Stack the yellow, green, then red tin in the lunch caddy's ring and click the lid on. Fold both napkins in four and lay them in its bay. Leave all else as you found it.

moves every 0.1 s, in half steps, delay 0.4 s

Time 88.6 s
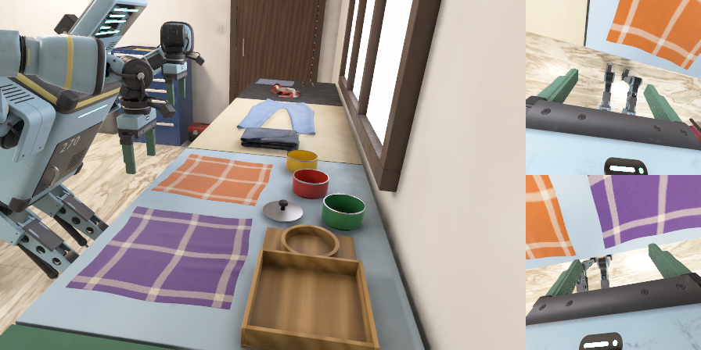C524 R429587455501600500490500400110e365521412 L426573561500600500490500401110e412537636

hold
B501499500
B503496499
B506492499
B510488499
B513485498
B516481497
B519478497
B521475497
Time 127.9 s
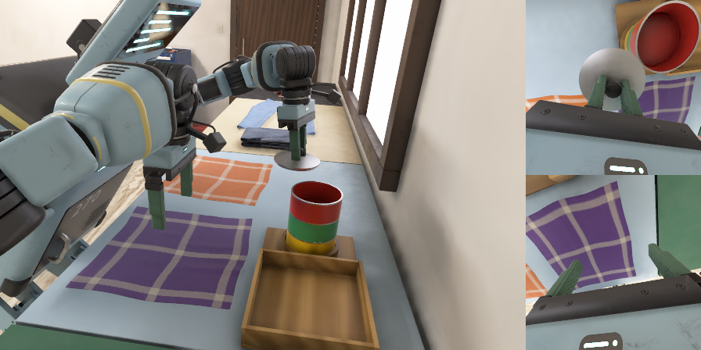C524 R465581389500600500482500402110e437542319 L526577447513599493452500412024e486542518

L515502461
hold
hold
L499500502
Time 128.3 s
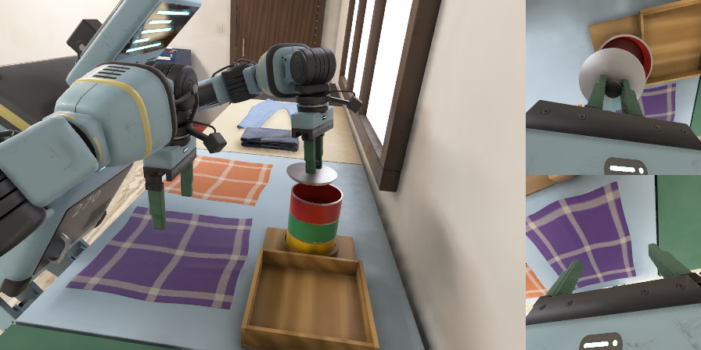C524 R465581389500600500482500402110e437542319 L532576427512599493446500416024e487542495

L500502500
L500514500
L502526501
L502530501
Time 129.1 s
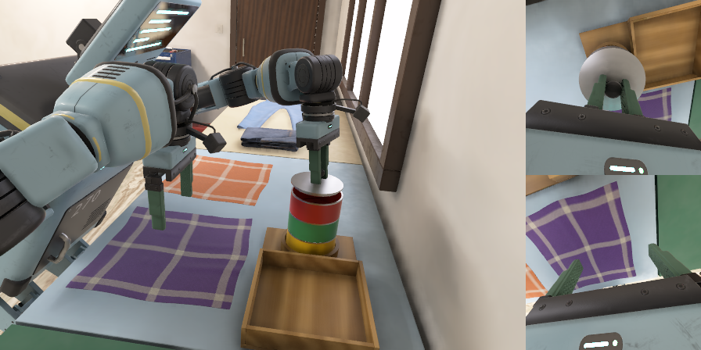C524 R465581389500600500482500402110e437542319 L534580422513599492445500416024e487544490

L500524500
L500526500
L500524500
hold
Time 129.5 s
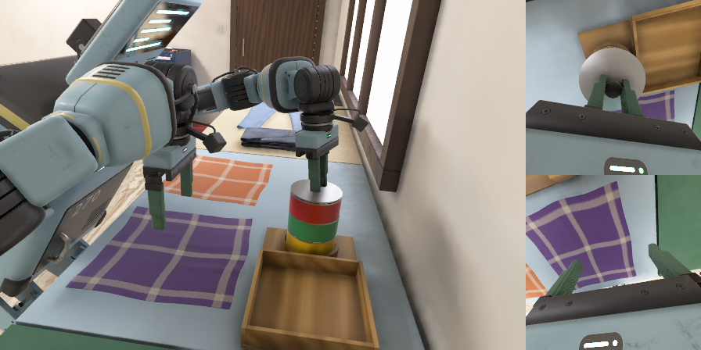C524 R465581389500600500482500402110e437542319 L534584422513599492445500416024e488546491

hold
L500512500502500501518
R503502500500496500493 L501498498500500500500
R504514498500480500500 L502474501
R506526495500462500488 L496448505499502502500e487472497
R508532493500452500500 L470446519502516501500e490468525
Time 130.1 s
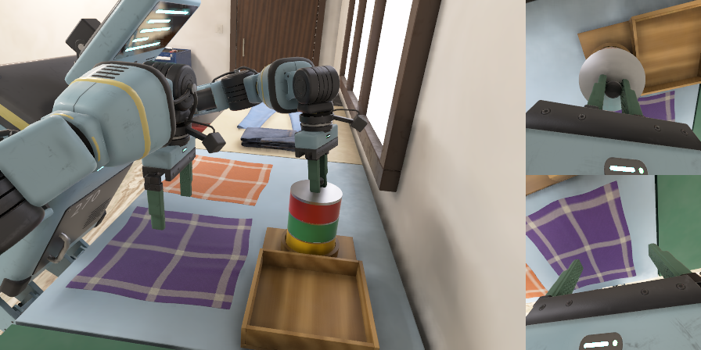C524 R465581389500600500482500402110e437542319 L534584422514599491445500416024e488546492

R508534493500448500492 L442462539504532501500e497478563
R508534496500448500500 L428484553506542502500e500490581
R508534496500450500492 L421502560506546502500e500500588
R509534495500450500500 L419518556506550505500e499510583
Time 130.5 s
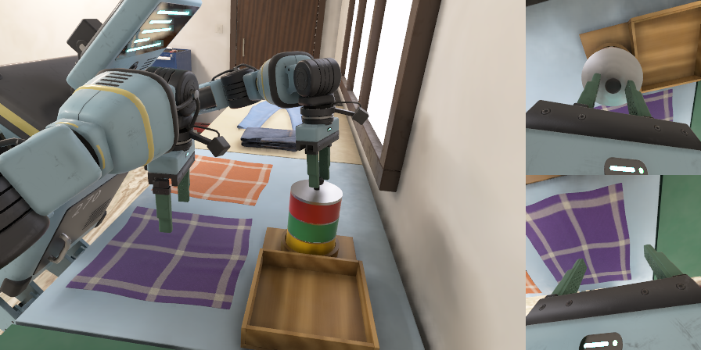C524 R466584388500600500497500400096e438545318 L534579422513599491445500416042e487543491

R511534493500450500493 L423536554506552505503
R511534493500450500500 L431558550508552503500
R509536495500448500492 L440572545508550503504
R508536493500448500500 L444580540509548505500
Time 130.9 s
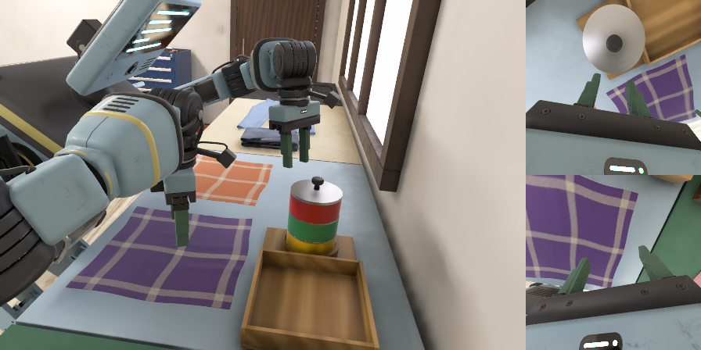C524 R467591387500600500536500407080e439551317 L519574432510599492424503436042e487540507

R508534493500450500493e499520494 L445580538506548505500e501542541
R508534493500450500500e498518496 L448580538506548505500e498536539
R509534495500450500493 L451580538508546503503
R509532495500450500500 L454570533506540502500
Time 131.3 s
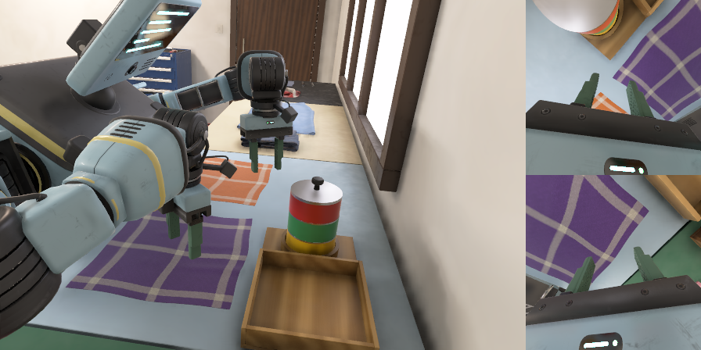C524 R470599386500600500569500427065e440558316 L504585443506600494405503469047e487547521

R508530493500454500500 L462556526505532504500
R505520496500472500500 L479532514503520502500
R501506498 L494512505
hold
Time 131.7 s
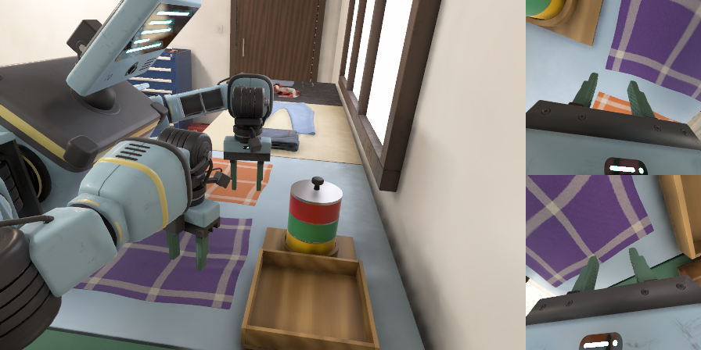C524 R471606384500600500591500459051e440563315 L493603452501600498400502505050e487556530

hold
B499499501
B493495505
B481487512
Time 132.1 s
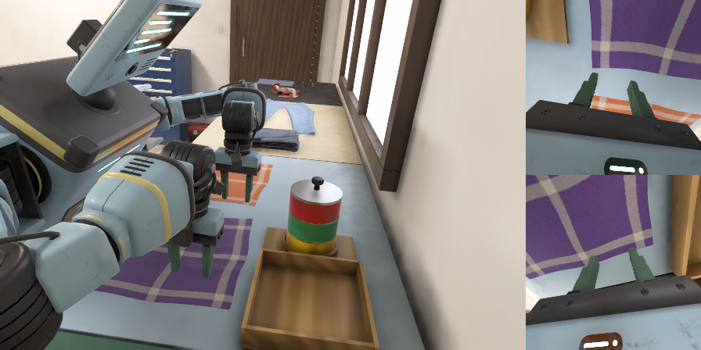C524 R473611383500600500598500480051e440566315 L488611455500600500402500521050e487560533

B469479520
R492498497501500498500 B461473525
B460472526
B465474524
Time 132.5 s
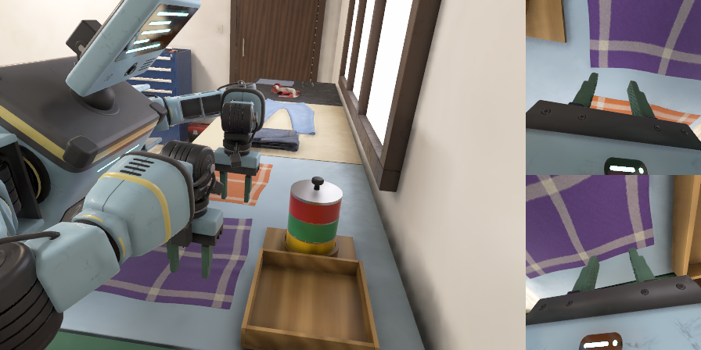C524 R472611383500600500598500480051e440566314 L486611456500600500402500520050e485560533

B474481518
B486490509
hold
hold
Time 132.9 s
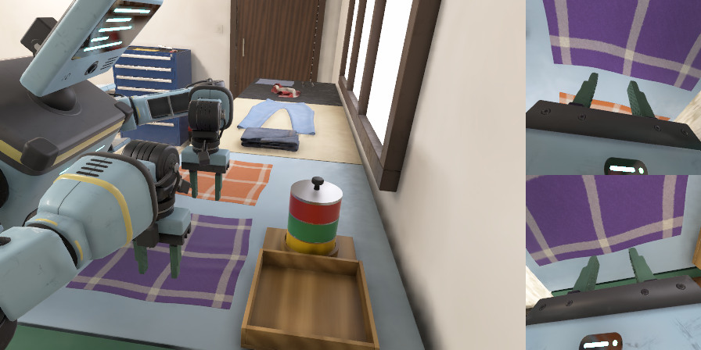C524 R457610381500600500599500488051e432566311 L466611454500600500401500512050e462560532

hold
hold
hold
hold
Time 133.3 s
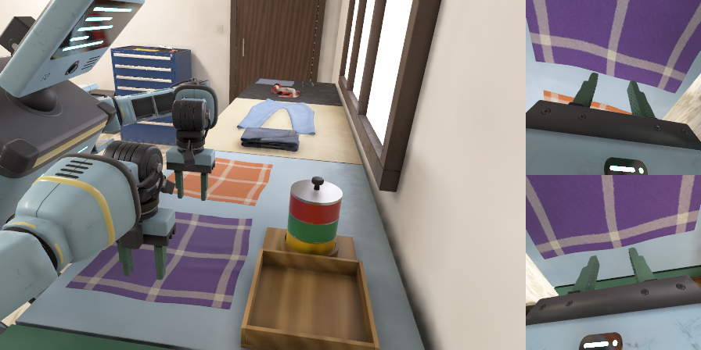C524 R453611380500600500600500490051e428566308 L460611454500600500400500510050e450560531

hold
R496528505 L496528502
R491556511500498500500 L489556504500498500500
R493564509 L490564503
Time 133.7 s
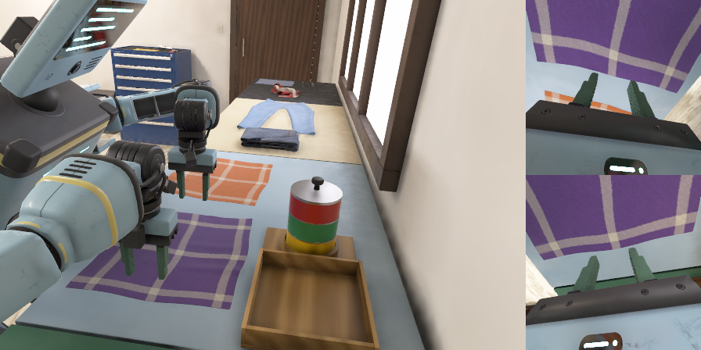C524 R453611380500600500600500490051e428566308 L460611454500600500400500510050e451560531

R498554503 L496554502
R499532502 L500532500
hold
L500500500
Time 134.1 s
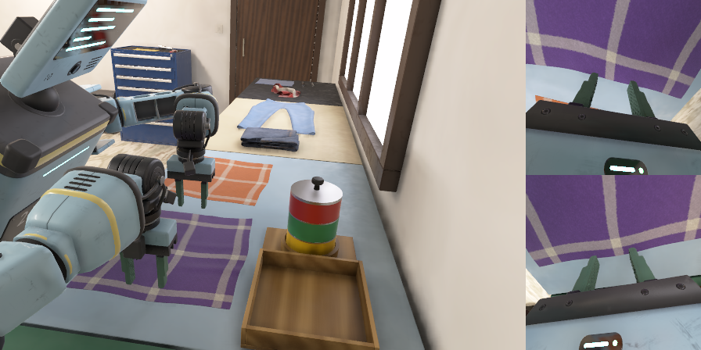C524 R452619382500600500600500491051e429569309 L459619454500600500400500509050e451564532

R500502500500500500497
R500502500500500500496
R498504499 L500502500
R498504499502500501503 L500506500
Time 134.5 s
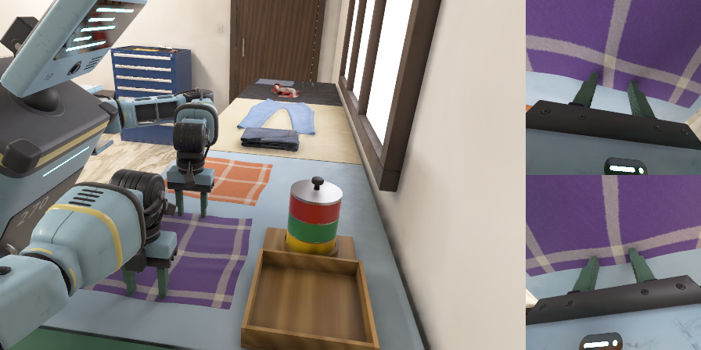C524 R452624382500600500600500491051e429573309 L459624454500600500400500509050e451568532

R500506500 L500508500
L500506500
R501506498499500502500 L500508500
hold
